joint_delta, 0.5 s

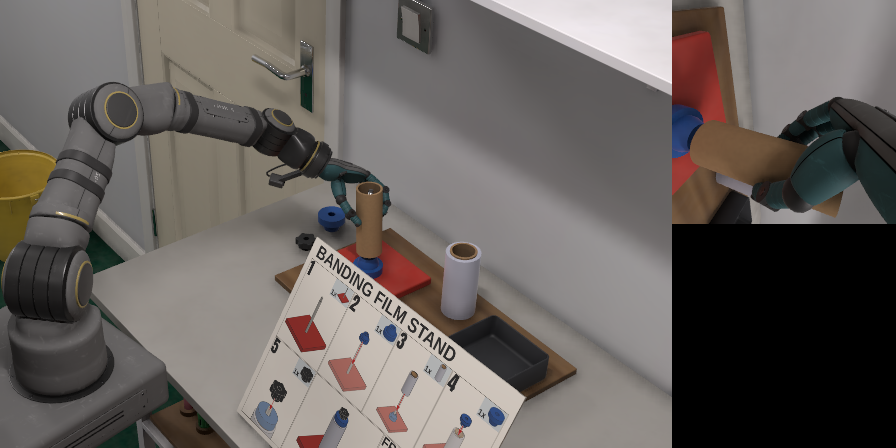R joints -35 53 -43 79 -35 35 31, 623 -93 993, -13 -74 -66, 99 -17 0, 37, tips 13 14 104, 17 64 105, 3 63 105. Torso joints 589. Camera -574 -1113 2050, 61 56 -57, 68 -73 2

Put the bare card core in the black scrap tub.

R539367532403529642329485t501521495i500485497m500493498
